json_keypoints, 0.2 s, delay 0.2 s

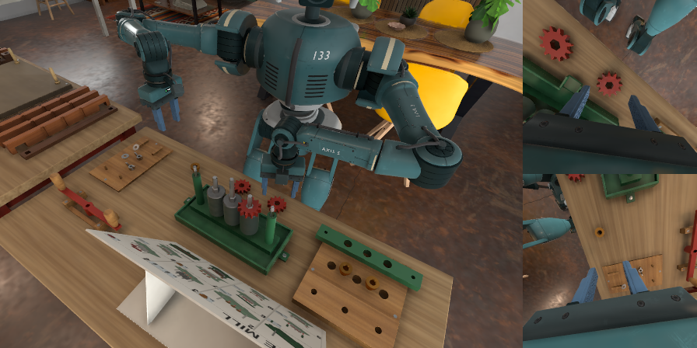R 319 -298 988, 0 1 -100, 99 -16 0, 46. L 333 54 868, 0 0 -100, -29 96 0, 70. Base. Camera 846 181 1475, -66 -24 -72, -38 92 5
{"right": {"points": [318.3, -298.5, 1108.2, 286.0, -292.4, 988.2, 351.3, -303.3, 988.3]}, "left": {"points": [332.3, 53.7, 987.7, 319.4, 96.7, 867.7, 345.7, 10.6, 867.7]}, "base": [0.0, 0.0, 0.000]}

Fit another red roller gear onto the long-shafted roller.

{"right": {"points": [318.2, -298.6, 1108.1, 285.9, -292.4, 988.1, 351.2, -303.3, 988.2]}, "left": {"points": [331.8, 54.4, 969.7, 319.2, 97.4, 849.6, 344.9, 11.1, 849.8]}, "base": [-0.1, -0.2, 0.000]}
